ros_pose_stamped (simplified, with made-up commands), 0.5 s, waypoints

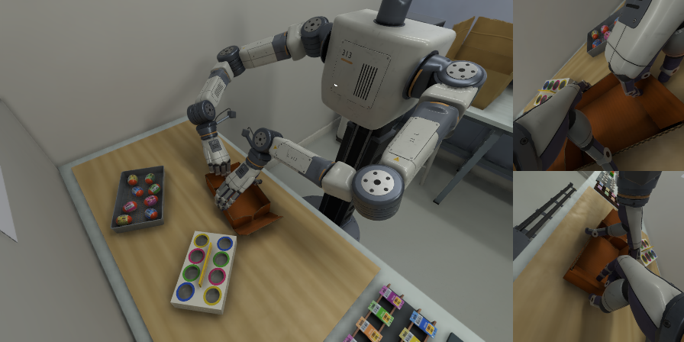R 506 -181 51, -1 -2 -100, 12 99 -2, 16, tips 15 27 124, 15 72 126, 7 44 74, -10 41 66, -21 39 60. L 517 -63 46, -4 0 -100, -100 8 4, 96, tips 14 36 106, 21 -125 111, 4 -124 113, -12 -123 111, -29 -117 93. Base. Camera 790 381 688, -43 -55 -71, -80 60 2
right_pose: {position: {x: 0.5058, y: -0.1806, z: 0.0507}, orientation: {x: -0.063, y: -0.998, z: 0.010, w: 0.002}}
right_gripper: {position: 0.0158}
right_thumb: {thumb_x: 0.0153, thumb_y: 0.0270, thumb_z: 0.1244}
right_index: {index_x: 0.0146, index_y: 0.0721, index_z: 0.1261}
right_middle: {middle_x: 0.0066, middle_y: 0.0436, middle_z: 0.0745}
right_ring: {ring_x: -0.0103, ring_y: 0.0407, ring_z: 0.0658}
right_little: {little_x: -0.0213, little_y: 0.0390, little_z: 0.0598}
left_pose: {position: {x: 0.5169, y: -0.0628, z: 0.0457}, orientation: {x: 0.677, y: -0.735, z: -0.013, w: 0.014}}
left_gripper: {position: 0.0960}
left_thumb: {thumb_x: 0.0139, thumb_y: 0.0361, thumb_z: 0.1063}
left_index: {index_x: 0.0205, index_y: -0.1250, index_z: 0.1108}
left_middle: {middle_x: 0.0040, middle_y: -0.1239, middle_z: 0.1131}
left_ring: {ring_x: -0.0122, ring_y: -0.1231, ring_z: 0.1109}
left_little: {little_x: -0.0286, little_y: -0.1168, little_z: 0.0926}
base: {forward: 0.0000, left: 0.0000, turn_left: 0.000}

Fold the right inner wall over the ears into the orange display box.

right_pose: {position: {x: 0.5051, y: -0.1859, z: 0.0435}, orientation: {x: -0.064, y: -0.997, z: 0.053, w: 0.004}}
right_gripper: {position: 0.0060}
right_thumb: {thumb_x: 0.0154, thumb_y: 0.0359, thumb_z: 0.1244}
right_index: {index_x: 0.0150, index_y: 0.0697, index_z: 0.1254}
right_middle: {middle_x: 0.0065, middle_y: 0.0436, middle_z: 0.0745}
right_ring: {ring_x: -0.0104, ring_y: 0.0406, ring_z: 0.0658}
right_little: {little_x: -0.0209, little_y: 0.0390, little_z: 0.0598}
left_pose: {position: {x: 0.5167, y: -0.0636, z: 0.0436}, orientation: {x: 0.679, y: -0.734, z: -0.012, w: 0.013}}
left_thumb: {thumb_x: 0.0149, thumb_y: 0.0345, thumb_z: 0.1075}
left_index: {index_x: 0.0201, index_y: -0.1240, index_z: 0.1113}
left_middle: {middle_x: 0.0040, middle_y: -0.1245, middle_z: 0.1130}
left_ring: {ring_x: -0.0125, ring_y: -0.1220, ring_z: 0.1119}
left_little: {little_x: -0.0292, little_y: -0.1173, little_z: 0.0921}
